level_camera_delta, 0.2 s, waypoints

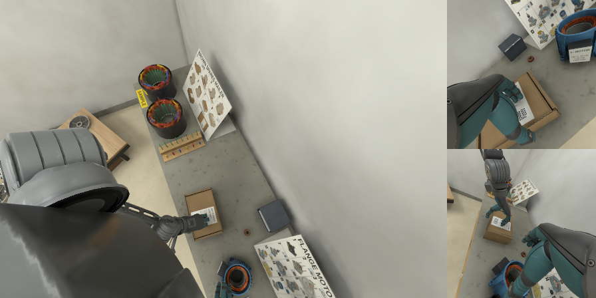R -14 788 -260, 2 100 8, 9 -9 99, 96, tips 15 -12 123, 21 106 124, 4 106 126, -13 107 122. L -128 935 -14, -14 99 -4, -95 -14 -27, 70, tips 15 -4 125, 21 -89 125, 4 -89 125, -12 -90 122. Base. Head 55 69. Camera 1029, 0 93 36, 100 0 0

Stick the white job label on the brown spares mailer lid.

R499500501500500500500t500500500i500500500m500500500r500500500 L499501499500500500501t500500500i500499500m500499500r500500500 B500500500
